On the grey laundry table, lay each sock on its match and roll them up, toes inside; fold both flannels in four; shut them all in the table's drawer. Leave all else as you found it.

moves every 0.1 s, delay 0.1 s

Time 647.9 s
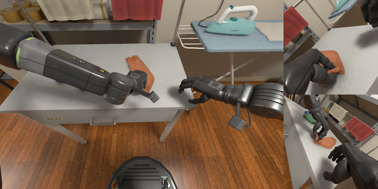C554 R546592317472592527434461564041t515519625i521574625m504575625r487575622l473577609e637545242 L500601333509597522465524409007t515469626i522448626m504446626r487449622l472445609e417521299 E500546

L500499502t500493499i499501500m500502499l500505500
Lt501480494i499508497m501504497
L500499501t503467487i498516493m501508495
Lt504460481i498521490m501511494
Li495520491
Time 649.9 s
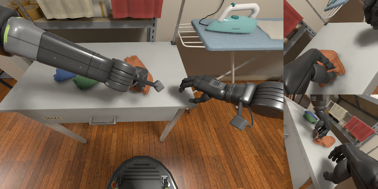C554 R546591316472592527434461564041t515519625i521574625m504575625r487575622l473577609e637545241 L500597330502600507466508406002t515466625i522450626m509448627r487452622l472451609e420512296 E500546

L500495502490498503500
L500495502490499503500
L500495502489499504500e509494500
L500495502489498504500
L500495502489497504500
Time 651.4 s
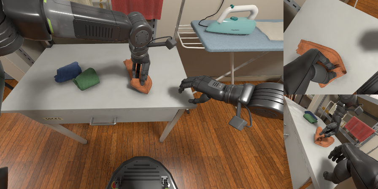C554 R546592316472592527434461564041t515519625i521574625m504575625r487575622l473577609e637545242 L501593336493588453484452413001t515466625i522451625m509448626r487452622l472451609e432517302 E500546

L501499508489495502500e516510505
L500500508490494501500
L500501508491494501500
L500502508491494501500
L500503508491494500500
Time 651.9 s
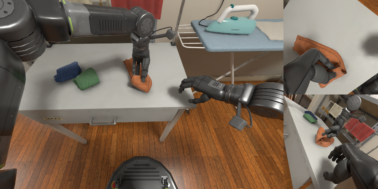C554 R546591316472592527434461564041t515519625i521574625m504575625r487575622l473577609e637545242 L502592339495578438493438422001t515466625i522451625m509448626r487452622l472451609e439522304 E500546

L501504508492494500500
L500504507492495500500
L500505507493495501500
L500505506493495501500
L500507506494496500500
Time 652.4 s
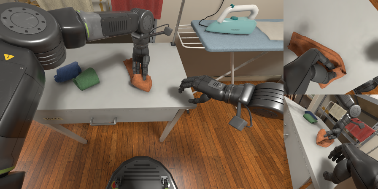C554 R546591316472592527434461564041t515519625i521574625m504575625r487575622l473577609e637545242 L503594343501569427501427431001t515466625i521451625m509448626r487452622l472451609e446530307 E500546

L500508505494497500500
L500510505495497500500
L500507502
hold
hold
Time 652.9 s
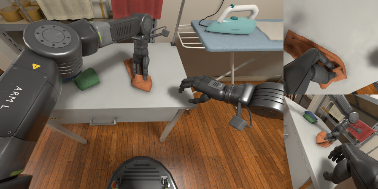C554 R546591316472592527434461564041t515519625i521574625m504575625r487575622l473577609e637545242 L503598346505562422505421438001t515466625i521451625m509448626r487452622l472451609e452537307 E500546

hold
hold
L499498498505500500500
L499498497511500500500
L498497496516500501500
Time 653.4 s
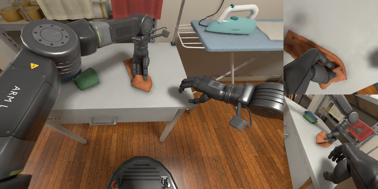C554 R546591316472592527434461564041t515519625i521574625m504575625r487575622l473577609e637545242 L503598345505565424505424436001t515466625i522451625m509448627r487452622l472451609e451536307 E500546

L499497496515500501500
L500497497510500500500
hold
hold
hold
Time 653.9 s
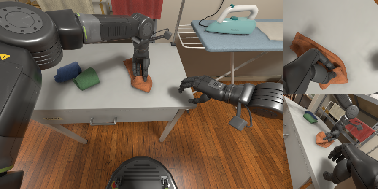C554 R546591316472592527434461564041t515519625i521574625m504575625r487575622l473577609e637545242 L503598345504577436505436424001t515466625i522451625m509448627r487452622l472451609e443529306 E500546

hold
L499496499507500501500t504465484i498516493m496511494r500499500l500498501
L500494500515500501500t502483493i499500499m496499498r500489501l498490502
L500493502519500501500t501505498i500484500m497485499r499480500l499478501
L499496504519500501500t501514500i501479500m499481499r500480499l501477500
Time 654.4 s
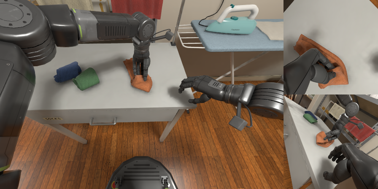C554 R546591316472592527434461564041t515519625i521574625m504575625r487575622l473577609e637545242 L504597346503584445506445417003t514465625i520448626m505445626r487445623l471444611e441525305 E500546

L498498505519500501500t501517501i501480498m499483499r501487499l502485499
L498498505519500501500i500489499m499492500r501493499l502494498e492489496
L498496505519500501500t500503500i500497500e491495498
L499496505519500501500e491499499
L499495503520500501500m500501500e492499499
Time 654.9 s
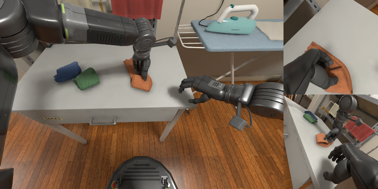C554 R546591316472592527434461564041t515519625i521574625m504575625r487575622l473577609e637545242 L503597350501596474507474404038t515480625i521427625m504427626r487427621l473425609e437519303 E500546

L499496501520499501500e493501500
L499491499520500501500e496496498
L500487499518500501500e497498499
L500485500512500500500e495499499
L499487500e495502500
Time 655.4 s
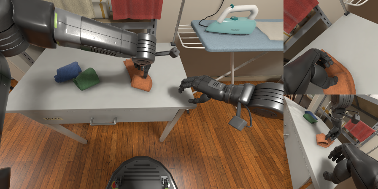C554 R546591316472592527434461564041t515519625i521574625m504575625r487575622l473577609e637545242 L503593352499600505507505400037t515479625i521427626m504428626r487427621l473425609e434518302 E500546

L498487501e496499499
L499488500
L499491499
L499496499
hold
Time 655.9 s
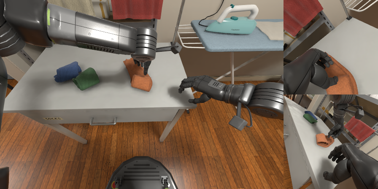C554 R546591316472592527434461564041t515519625i521574625m504575625r487575622l473577609e637545242 L503588352500600507507507400037t515479625i521427626m504428626r487427621l473425609e432517302 E500546

hold
hold
L498499491501502500500t500504500i500496500m500496500r500496500l500496500
L497499484503504500500
L496498478504506500500
L495499476505507500500
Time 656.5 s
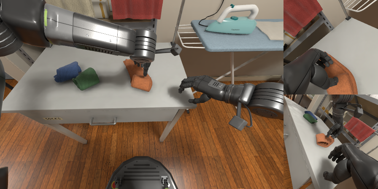C554 R546591316472592527434461564041t515519625i521574625m504575625r487575622l473577609e637545242 L503588350500600508505508400042t515482625i521424626m504425626r487424621l473422609e431517301 E500546

L495499475505508499500
L495500475505509499500e488496495
L496500478506510499500e489495495
L497500481506510500500
L498499486506510499500
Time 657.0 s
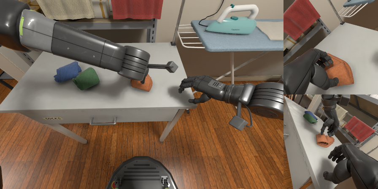C554 R546591316472592527434461564041t515519625i521574625m504575625r487575622l473577609e637545242 L501589339502599517491517402044t515483625i521423626m504424626r487423621l473421609e425515299 E500546

L498502490505509500500
L498506495504506500500
L499512498
L499518500
L499522501
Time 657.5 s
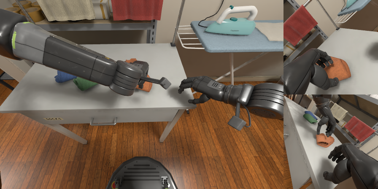C554 R546592317472592527434461564041t515519625i521574625m504575625r487575622l473577609e637545243 L501591336505597524480524405045t515483625i521423626m504424626r487423621l473421609e421517299 E500546

L499522502e506515507
L500520502e506512506
L500512501
hold
hold
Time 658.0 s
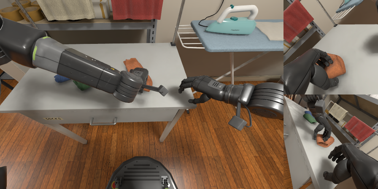C554 R546592316472592527434461564041t515519625i521574625m504575625r487575622l473577609e637545242 L501601336505597524480524405045t515483625i521423626m504424625r487423621l473421609e423523302 E500546

Lm501499500
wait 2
Lt500494500i500505500m500505500r500505500l500506500
L500499501
L500499502t500495500i500505500m500505500r500505500l500506500
L500499502t500495500i500506500m500505500r500505500l500506500
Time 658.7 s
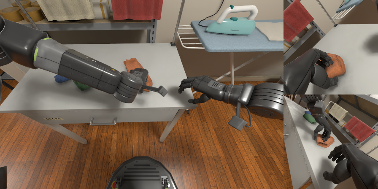C554 R546592316472592527434461564041t515519625i521574625m504575625r487575622l473577609e637545242 L501601337505597524480524405038t515479625i521427626m504426625r487426621l473426609e423523302 E500546

L500499501t500495500i500506500m500505500r500505500
L500499501t500495500i500506500m500505500r500505500l500505500
L500499501t500495500i500506500m500505500r500505500l500505500
L499499501t500495500i500506500m500505500r500505500
L499499501t500495500i500507500m500505500r500505500l500504500
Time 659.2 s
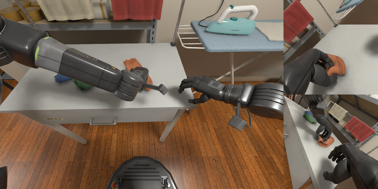C554 R546592316472592527434461564041t515519625i521574625m504575625r487575622l473577609e637545242 L502600338505597524480525405024t515472625i521434626m504433625r487433622l472434609e423523302 E500546

L499499501t499494500i500507500m500505500r500505500l500504500
L500499502t499494500i500508499m500505500r500505500l500504500
Lt500494500i500509499m500505500r500505500l500504500
L500500502t500493499i500508499m500506500r500506500l500504500
Lt500492499i500508499m500506500r500506500l500504500
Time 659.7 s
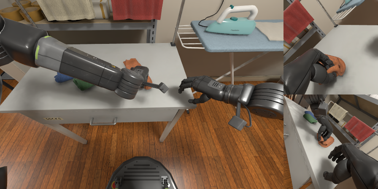C554 R546592316472592527434461564041t515519625i521574625m504575625r487575622l473577609e637545242 L502600339505597524480525405010t515466625i521443626m504440626r487440622l472440609e423523302 E500546

L499500501t500496499i499504499m500507499r501506500l500505500
L499500501m500507499r501507499l500505500
L499500502m500508499r500507499l501505500
L500500502t500493498i500505498m500503498r500506499l501505500
Lt501479494i499511496m500505497
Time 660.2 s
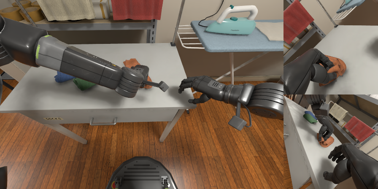C554 R546592316472592527434461564041t515519625i521574625m504575625r487575622l473577609e637545242 L502600340505597524480525405008t515468626i521445627m504445627r487449622l472448609e423523302 E500546

Lt503467487i499518493m501508495
Lt505459480i498523490m501511494
Lt504460480
Li494522490
hold
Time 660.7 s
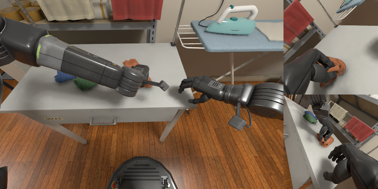C554 R546592316472592527434461564041t515519625i521574625m504575625r487575622l473577609e637545242 L502600341505597524480524405004t516464625i523445627m504446626r487451622l473451609e424523302 E500546

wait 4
L500499495498500500500
L501498490495499501500
L503496487494499501500i496523489e506492499
L504496486493499501500e507491499
L503495488493499501500e506492498
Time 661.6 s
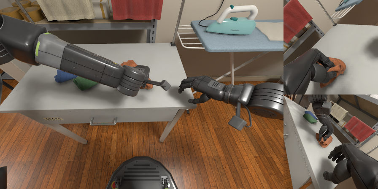C554 R546592316472592527434461564041t515519625i521574625m504575625r487575622l473577609e637545242 L503599338504598519480520404004t516464625i523445627m504446626r487451622l473451609e425522302 E500546

L502495491492499502500e505492498
L501495495492499502500e504493498
L501495498491498501500e503493498
L501494499490498501500
L500493500490498501500
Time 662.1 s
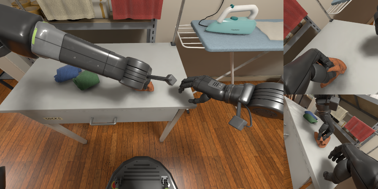C554 R546591316472592527434461564041t515519625i521574625m504575625r487575622l473577609e637545242 L504597334501600507482507402003t515464625i521445627m504446625r487452622l473451609e427517301 E500546

L500494500490498502500
L500494500490497502500
L501494500490498502500
L500495501489498501500
L499496501489497501500
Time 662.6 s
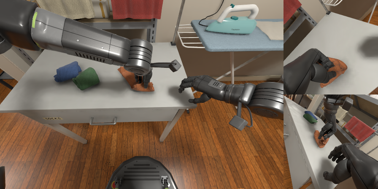C554 R546591316472592527434461564041t515519625i521574625m504575625r487575622l473577609e637545242 L505594333499599490486490402003t515464625i521445627m504446625r487452622l473451609e428516300 E500546

L499496501489496501500
L499496502489495501500
L498496503489494501500
L498496505489494500500
L497496506490494500500
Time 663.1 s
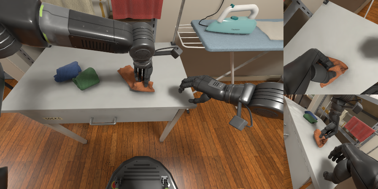C554 R546591316472592527434461564041t515519625i521574625m504575625r487575622l473577609e637545242 L505593334499596471493471404003t515464625i521445627m504446625r487452622l473451609e429518302 E500546

L497496508490493500500
L497496508490493500500e507505503
L498497509489494500500e508506503
L497498509489494500500
L497498509490494500500
